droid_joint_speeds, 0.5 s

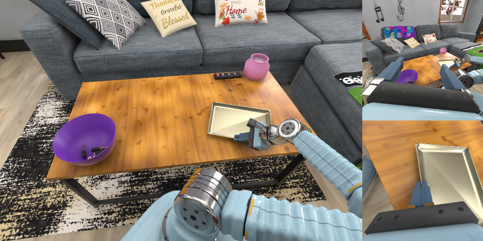R joints -6 -70 -77 129 -45 46 87, 94 -539 23, 66 -1 -75, 40 -84 37, 4. L joints -48 -42 -18 128 35 44 107, 268 102 467, 34 -93 -11, -93 -31 -21, 94. Torso joints 190. Camera 13 -56 640, 40 -51 -76, -78 -62 0

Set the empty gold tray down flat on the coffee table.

[0.00, 0.02, -0.01, 0.00, -0.01, -0.02, 0.01, 0.80, 0.00, 0.00, 0.00, 0.00, 0.00, 0.00, 0.00, 0.00, 0.000]
